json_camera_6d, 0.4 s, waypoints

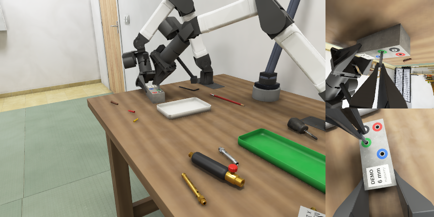R -46 -83 1011, 20 95 -26, -96 13 -26, 50. L -14 -106 939, -60 54 58, -49 32 -81, 6. Camera 325, -3 -93 -37
{"right": {"position": [-0.046, -0.083, 1.011], "rotation": [0.212, -0.297, -0.931, -0.956, 0.134, -0.260], "gripper": 0.050}, "left": {"position": [-0.014, -0.106, 0.939], "rotation": [0.629, 0.774, -0.071, -0.491, 0.324, -0.809], "gripper": 0.006}}

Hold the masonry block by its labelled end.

{"right": {"position": [-0.046, -0.083, 1.011], "rotation": [0.212, -0.297, -0.931, -0.956, 0.134, -0.261], "gripper": 0.040}, "left": {"position": [-0.014, -0.103, 0.941], "rotation": [0.630, 0.773, -0.073, -0.491, 0.324, -0.809], "gripper": 0.000}}
